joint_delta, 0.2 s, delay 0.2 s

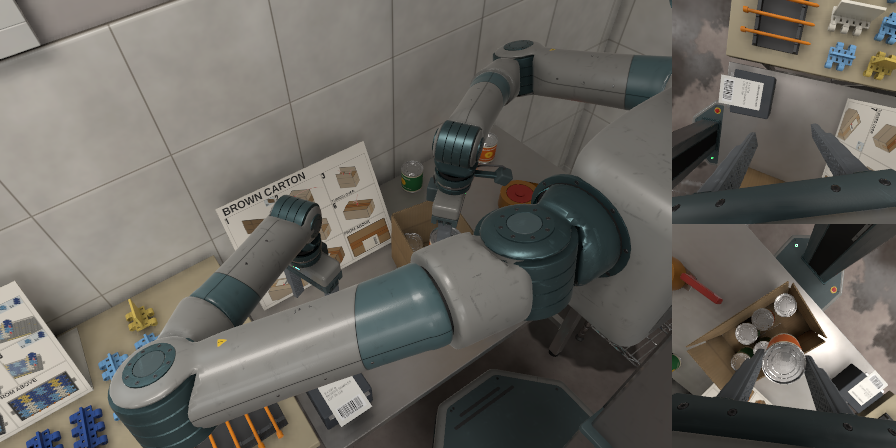R joints 74 -2 -89 122 77 -100 84, 336 108 278, 0 0 -100, -61 79 0, 64. L joints 77 80 -96 135 75 -78 -13, 384 402 243, 0 0 -100, 94 35 0, 88. Torso joints 871. Base. Camera -115 561 1077, 59 -27 -76, -52 -85 -10

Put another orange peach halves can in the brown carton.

R448526435485414544475490 L500500500500500500500500 B500500500
